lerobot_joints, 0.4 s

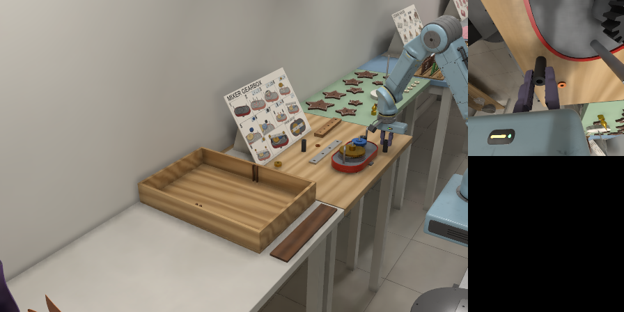R joints -4 27 -21 125 10 35 49, 449 -91 892, 0 0 -100, 100 1 0, 17. Torso joints 489. Base. Camera -121 1568 1702, 56 -70 -46, -79 -61 -4
{"j1.pos": -3.9, "j2.pos": 27.1, "j3.pos": -21.2, "j4.pos": 125.5, "j5.pos": 9.8, "j6.pos": 35.4, "j7.pos": 48.7, "grip.pos": 24, "t1.pos": 488.5, "forward.pos": 0.0, "left.pos": 0.0, "turn_left.pos": 0.0}

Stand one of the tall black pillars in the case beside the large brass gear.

{"j1.pos": -7.8, "j2.pos": 22.2, "j3.pos": -24.4, "j4.pos": 123.4, "j5.pos": 3.7, "j6.pos": 43.3, "j7.pos": 51.0, "grip.pos": 12, "t1.pos": 488.6, "forward.pos": 0.0, "left.pos": 0.2, "turn_left.pos": 0.0}
